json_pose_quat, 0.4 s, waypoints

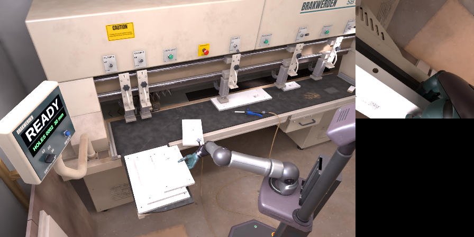R 691 12 45, 70 72 5, 3 3 -100, 12, tips 14 34 124, 20 61 126, 4 62 125, -13 62 122, -28 60 110. Base. Camera 213 967 1327, 35 -68 -64, -89 -46 0
{"arm": {"position": [0.691, 0.012, 0.045], "rotation": [0.670, -0.640, 0.259, -0.274], "gripper": 0.012, "thumb": [0.014, 0.034, 0.124], "index": [0.020, 0.061, 0.126], "middle": [0.004, 0.062, 0.125], "ring": [-0.013, 0.062, 0.122], "little": [-0.028, 0.060, 0.110]}, "base": [0.000, 0.000, 0.000]}

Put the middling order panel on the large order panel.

{"arm": {"rotation": [0.666, -0.644, 0.262, -0.271], "gripper": 0.014, "thumb": [0.014, 0.032, 0.124], "index": [0.020, 0.064, 0.126], "middle": [0.004, 0.064, 0.125], "ring": [-0.013, 0.064, 0.122], "little": [-0.028, 0.062, 0.110]}}
